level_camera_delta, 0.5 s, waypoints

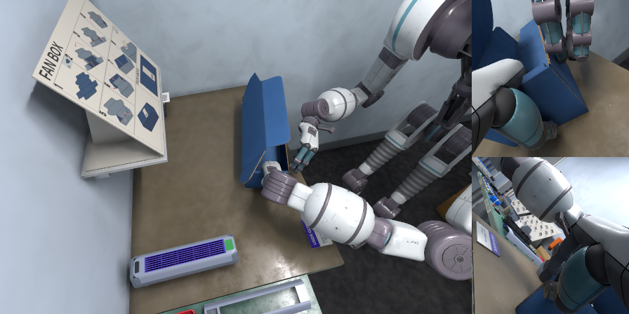R 200 751 529, -48 70 -53, -8 -63 -77, 0, tips 20 47 149, 31 60 153, 6 60 153. L 108 823 500, -6 99 8, 7 9 -99, 3, tips 20 -49 152, 28 -71 153, 6 -74 153. Base. Camera 846, -2 79 61, 100 3 0

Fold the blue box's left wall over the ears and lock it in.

R497501499500500500500t501506498i500496499m500499500 L500506499500500499497t500500499i499500500m500500499 B500500500
